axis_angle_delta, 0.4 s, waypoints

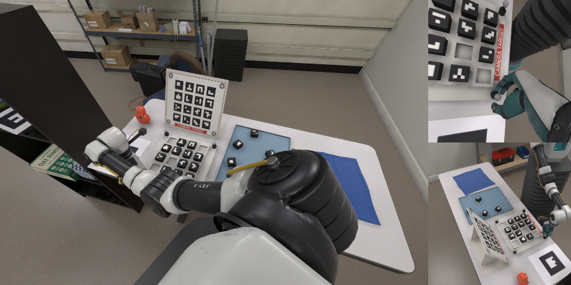R 556 -138 53, 47 -5 -88, -88 10 -47, 28, tips 15 26 124, 24 68 125, 6 68 125, -10 41 66, -22 39 59. Base. Head -50 51. Camera 44 -60 732, 40 -48 -78, -77 -64 1

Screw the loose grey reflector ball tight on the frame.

position: 0.0 0.0 0.0; rotation: 0.06 0.06 1.00 1.0; gripper: 2.4; thumb: 0.0 0.4 0.0; index: 0.0 -0.4 0.0; middle: 0.0 -0.4 0.0; ring: 0.0 0.0 0.0; little: 0.1 -0.1 0.1
base: 0.0 0.0 0.0
